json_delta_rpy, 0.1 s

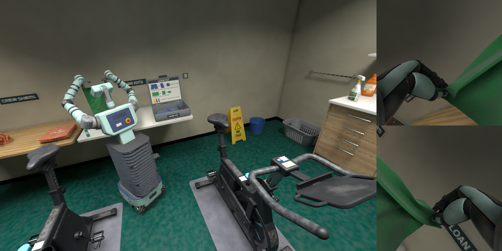R 587 -223 496, 49 -9 -87, 86 -14 50, 0, tips 11 32 104, 18 45 105, 2 45 107. L 645 8 495, 48 -13 -87, -85 20 -50, 0, tips 11 -31 105, 19 -41 105, 4 -43 106. Base. Camera -1385 617 822, 59 -67 -46, -78 -63 -8

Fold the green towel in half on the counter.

{"right": {"position": {"x": -1.1, "y": -1.9, "z": 0.2}, "rotation": {"roll": 0.1, "pitch": -0.1, "yaw": 0.0}}, "left": {"position": {"x": -1.2, "y": -1.9, "z": 0.6}, "rotation": {"roll": 0.1, "pitch": -0.1, "yaw": 0.0}}, "base": {"forward": -6.7, "left": -11.8, "turn_left": -2.5}}
